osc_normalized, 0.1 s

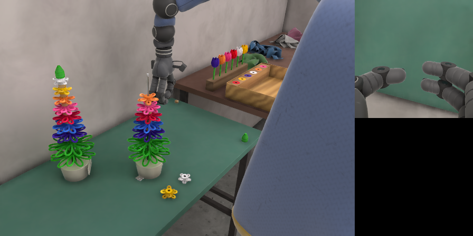R 747 -103 144, -2 0 -100, -47 88 1, 24, tips 0 -24 159, 15 22 160, -15 22 160. Camera -119 553 674, 67 -56 -49, -63 -78 3

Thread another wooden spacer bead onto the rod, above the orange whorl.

[0.106, -0.030, -0.092, -0.001, -0.001, -0.018, 0.69, 0.000, 0.000, 0.000, 0.000, 0.000, 0.000, 0.000, 0.000, 0.000]
